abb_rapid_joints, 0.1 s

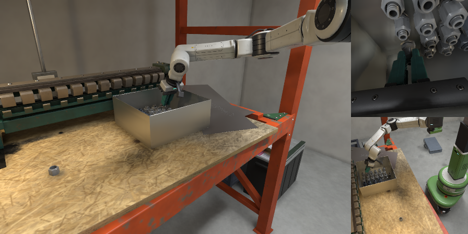R joints 40 77 -95 83 -127 65 -125, 959 27 74, 50 -4 -87, 9 100 0, 13. Torso joints 525. Camera 170 610 393, 72 -59 -38, -63 -78 0
MoveAbsJ [40.1,76.8,-94.6,82.6,-126.9,65.2,-124.5], vmax, fine, tool0;
g_MoveTo 12.7;
Set_torso [525.1];

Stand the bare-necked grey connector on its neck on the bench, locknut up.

MoveAbsJ [39.6,79.8,-90.9,83.3,-122.9,70.9,-124.6], vmax, fine, tool0;
g_MoveTo 0.4;
